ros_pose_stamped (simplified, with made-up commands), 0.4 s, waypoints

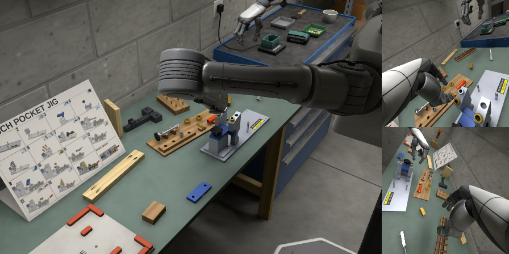R 608 -324 1123, 0 -1 -100, 57 82 0, 51, tips 13 17 134, 25 85 136, 7 85 135, -11 44 71. L 552 46 1035, 0 -27 -96, -82 55 -16, 14, tips 15 -30 134, 16 -72 136, 7 -47 79, -11 -43 71. Base. Camera -49 1101 1806, 45 -67 -59, -83 -55 0
right_pose: {position: {x: 0.6078, y: -0.3243, z: 1.1227}, orientation: {x: 0.299, y: 0.954, z: -0.002, w: 0.002}}
right_gripper: {position: 0.0515}
right_thumb: {thumb_x: 0.0131, thumb_y: 0.0170, thumb_z: 0.1339}
right_index: {index_x: 0.0251, index_y: 0.0849, index_z: 0.1358}
right_middle: {middle_x: 0.0067, middle_y: 0.0846, middle_z: 0.1352}
right_ring: {ring_x: -0.0109, ring_y: 0.0436, ring_z: 0.0712}
left_pose: {position: {x: 0.5517, y: 0.0461, z: 1.0355}, orientation: {x: 0.456, y: -0.879, z: 0.120, w: 0.061}}
left_gripper: {position: 0.0136}
left_thumb: {thumb_x: 0.0152, thumb_y: -0.0299, thumb_z: 0.1342}
left_index: {index_x: 0.0164, index_y: -0.0724, index_z: 0.1359}
left_middle: {middle_x: 0.0070, middle_y: -0.0469, middle_z: 0.0794}
left_ring: {ring_x: -0.0106, ring_y: -0.0434, ring_z: 0.0710}
base: {forward: 0.0000, left: 0.0000, turn_left: 0.000}

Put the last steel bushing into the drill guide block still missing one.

right_pose: {position: {x: 0.6083, y: -0.3245, z: 1.1222}, orientation: {x: 0.299, y: 0.954, z: -0.003, w: 0.002}}
right_gripper: {position: 0.0513}
right_thumb: {thumb_x: 0.0130, thumb_y: 0.0163, thumb_z: 0.1339}
right_index: {index_x: 0.0251, index_y: 0.0848, index_z: 0.1358}
right_middle: {middle_x: 0.0068, middle_y: 0.0849, middle_z: 0.1352}
right_ring: {ring_x: -0.0109, ring_y: 0.0436, ring_z: 0.0713}
left_pose: {position: {x: 0.6193, y: 0.0902, z: 0.9913}, orientation: {x: 0.480, y: -0.875, z: 0.054, w: 0.028}}
left_thumb: {thumb_x: 0.0152, thumb_y: -0.0299, thumb_z: 0.1344}
left_index: {index_x: 0.0162, index_y: -0.0720, index_z: 0.1358}
left_middle: {middle_x: 0.0070, middle_y: -0.0472, middle_z: 0.0790}
left_ring: {ring_x: -0.0105, ring_y: -0.0435, ring_z: 0.0711}
base: {forward: -0.0001, left: 0.0000, turn_left: 0.000}
